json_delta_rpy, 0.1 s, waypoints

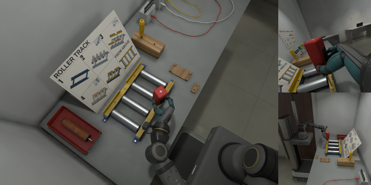R 445 -39 193, 75 -51 -43, -51 -85 13, 36, tips 13 17 104, 17 66 107, -2 65 109. Base. Camera 403 176 813, 19 -30 -94, -84 -54 0

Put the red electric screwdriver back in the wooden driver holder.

{"arm": {"position": {"x": 0.0, "y": -0.2, "z": 9.6}, "rotation": {"roll": 0.0, "pitch": -0.1, "yaw": 0.1}, "grip": 0.27, "thumb": {"thumb_x": 1.8, "thumb_y": 23.7, "thumb_z": -6.9}, "index": {"index_x": 0.6, "index_y": -15.4, "index_z": -1.9}, "middle": {"middle_x": 1.9, "middle_y": -11.3, "middle_z": -2.4}}, "base": {"forward": -0.9, "left": 0.0, "turn_left": 0.0}}
